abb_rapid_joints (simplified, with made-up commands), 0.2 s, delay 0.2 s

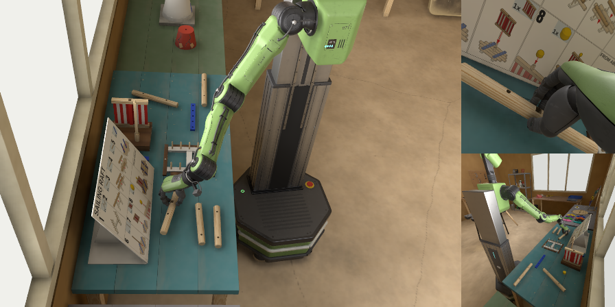R joints 20 38 51 -79 96, 409 -602 43, 1 2 -100, -37 -93 -2, 19, tips 15 30 124, 24 64 125, 7 64 125, -10 42 57. Torso joints 821. Base. Camera 1523 -732 1482, -67 19 -72, 19 98 8
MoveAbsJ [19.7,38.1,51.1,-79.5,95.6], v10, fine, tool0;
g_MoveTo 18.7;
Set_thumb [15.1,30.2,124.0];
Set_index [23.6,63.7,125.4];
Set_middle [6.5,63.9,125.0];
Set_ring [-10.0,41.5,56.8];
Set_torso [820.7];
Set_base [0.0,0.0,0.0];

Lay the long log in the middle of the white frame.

MoveAbsJ [7.4,44.0,72.6,-93.8,98.0], v500, fine, tool0;
g_MoveTo 3.7;
Set_thumb [16.0,42.2,120.6];
Set_index [22.7,56.5,123.4];
Set_middle [6.2,57.5,122.5];
Set_ring [-9.9,41.5,56.7];
